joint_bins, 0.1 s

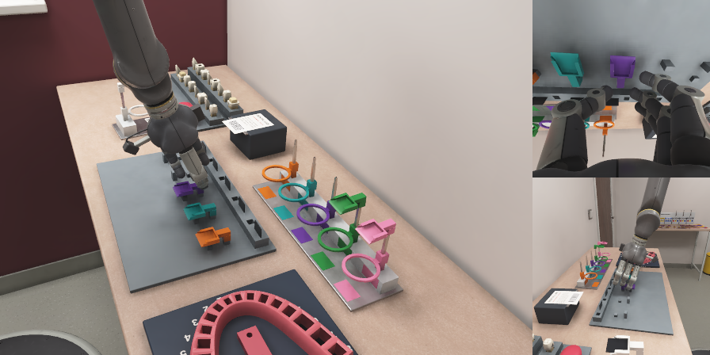R joints -25 44 4 124 -12 -9 -79, 499 264 929, 26 22 -94, -55 84 5, 28, tips 0 -27 176, 30 38 178, 0 25 178, -30 38 178. Torso joints 926. Base. Camera 722 -516 1463, -8 83 -56, 99 12 4

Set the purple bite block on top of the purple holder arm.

127 132 127 127 127 125 130 47 128 128 128 128 128 128 128 128 128 128 128 128 129 128 128 128
